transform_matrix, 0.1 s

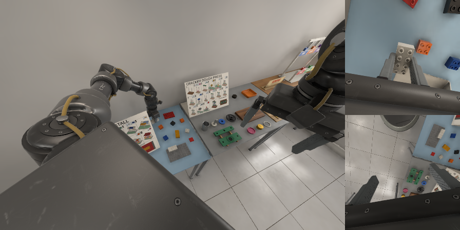R 383 -51 550, 0 0 -100, 0 100 0, 110. L 464 515 73, 0 0 -100, -23 -97 0, 30. Base. Camera 111 48 806, 50 40 -77, 62 -78 0
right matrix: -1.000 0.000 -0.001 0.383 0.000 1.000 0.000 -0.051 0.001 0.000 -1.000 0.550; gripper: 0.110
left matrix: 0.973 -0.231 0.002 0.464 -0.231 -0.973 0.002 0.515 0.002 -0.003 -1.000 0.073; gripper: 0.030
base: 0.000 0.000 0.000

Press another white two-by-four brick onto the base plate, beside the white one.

right matrix: -1.000 0.000 -0.001 0.383 0.000 1.000 0.000 -0.050 0.001 0.000 -1.000 0.550
left matrix: 0.957 -0.290 0.002 0.467 -0.290 -0.957 0.002 0.461 0.001 -0.002 -1.000 0.073; gripper: 0.016
